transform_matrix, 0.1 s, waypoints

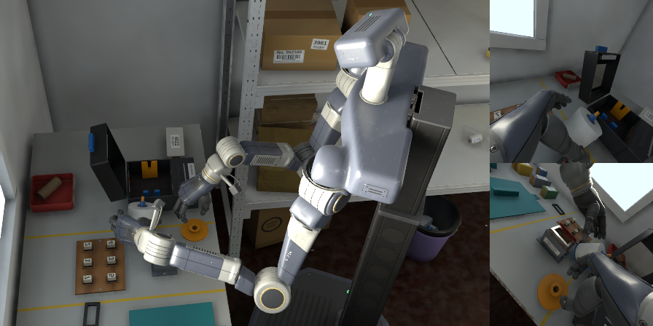R 441 142 70, 0 0 -100, 74 67 0, 41, tips 15 19 124, 23 75 125, 6 75 125, -10 40 66, -22 39 60. L 569 241 113, 9 -77 -63, -99 -12 0, 96, tips 15 11 123, 22 -104 125, 4 -104 125, -12 -104 122, -28 -103 103. Base. Camera 28 1259 1549, 16 -67 -72, -95 -31 7
right matrix: -0.667 0.745 0.001 0.441 0.745 0.667 0.003 0.142 0.002 0.003 -1.000 0.070; gripper: 0.041; thumb: 0.015 0.019 0.124; index: 0.023 0.075 0.125; middle: 0.006 0.075 0.125; ring: -0.010 0.040 0.066; little: -0.022 0.039 0.060
left matrix: 0.077 -0.993 0.094 0.569 -0.624 -0.121 -0.772 0.241 0.777 0.001 -0.629 0.113; gripper: 0.096; thumb: 0.015 0.011 0.123; index: 0.022 -0.104 0.125; middle: 0.004 -0.104 0.125; ring: -0.012 -0.104 0.122; little: -0.028 -0.103 0.103
base: 0.000 0.000 0.000

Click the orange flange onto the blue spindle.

right matrix: -0.663 0.748 -0.003 0.440 0.748 0.663 0.006 0.143 0.006 0.002 -1.000 0.051; gripper: 0.042; thumb: 0.015 0.018 0.124; little: -0.021 0.039 0.060
left matrix: 0.080 -0.992 0.094 0.572 -0.623 -0.123 -0.773 0.227 0.778 0.003 -0.628 0.101; middle: 0.004 -0.105 0.125
